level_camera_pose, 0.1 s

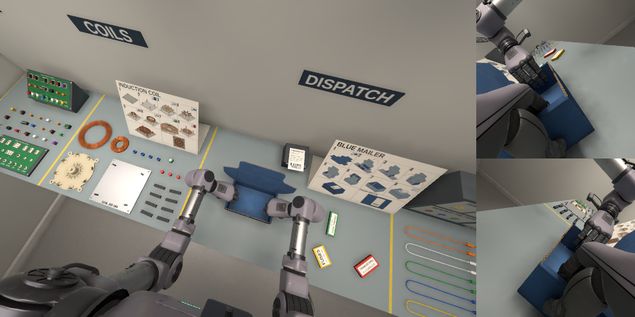R 152 888 69, -9 100 0, -98 -9 19, 3, tips 15 34 124, 21 53 125, 5 52 125, -11 50 122, -29 52 109. L -44 899 137, 17 98 -6, -94 18 30, 7, tips 15 -38 122, 22 -59 124, 5 -60 123, -12 -61 120, -31 -63 109. Base. Camera 1788, 0 93 36, 100 0 0
R538722267491600500402491519003t500500500i500500500m500500500r500500500l500500500 L489725284517598494406518530007t500500500i500500500m500500500r500500500l500500500 B500500500

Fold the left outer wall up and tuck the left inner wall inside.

R538723267491600500402491519000t504532485i499482491m500493497r500497499l499500500 L489726284514599495406514530000t502478490i499513495m500504498r500502500l499500500
